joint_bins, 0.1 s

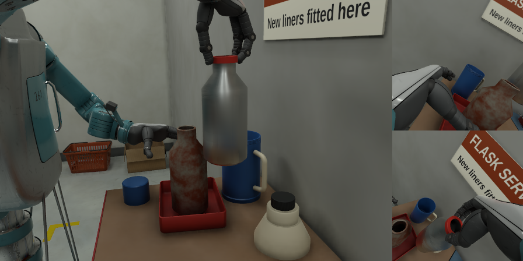R joints 117 62 -86 112 84 -77 39, 503 -263 355, 0 0 -100, 98 22 0, 41, tips 15 17 124, 21 73 125, 4 74 125. L joints 41 24 -83 117 -32 -62 152, 436 -68 123, 38 -86 -34, -92 -40 0, 96, tips 15 22 117, 21 -116 118, 4 -117 119. Torso joints 307. Base. Camera 299 -812 379, 25 93 -27, 96 -27 -4

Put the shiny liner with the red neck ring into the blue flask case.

129 113 128 115 129 126 129 71 128 128 128 128 128 128 128 128 128 130 135 138 117 139 154 123 255 128 128 128 128 128 128 128 128 128 129 128 128 128
